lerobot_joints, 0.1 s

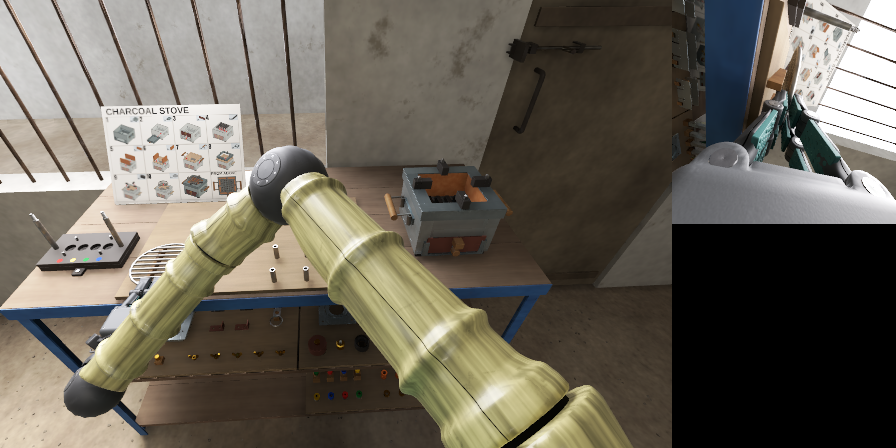R joints 99 -21 54 96 -153 -108 44, 669 329 40, 99 -10 -6, 6 0 100, 5. Torso joints 579. Base. Head -9 39. Camera 135 -13 618, 76 -12 -64, -15 -99 0
{"j1.pos": 99.0, "j2.pos": -21.0, "j3.pos": 53.7, "j4.pos": 95.5, "j5.pos": -153.1, "j6.pos": -108.2, "j7.pos": 43.7, "grip.pos": 5, "t1.pos": 578.8, "forward.pos": 0.0, "left.pos": 0.0, "turn_left.pos": 0.0, "pan.pos": -8.7, "tilt.pos": 39.5}

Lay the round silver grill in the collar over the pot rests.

{"j1.pos": 99.4, "j2.pos": -21.0, "j3.pos": 53.9, "j4.pos": 95.8, "j5.pos": -152.9, "j6.pos": -108.3, "j7.pos": 43.6, "grip.pos": 0, "t1.pos": 579.1, "forward.pos": 0.0, "left.pos": 0.0, "turn_left.pos": 0.0, "pan.pos": -8.5, "tilt.pos": 39.5}
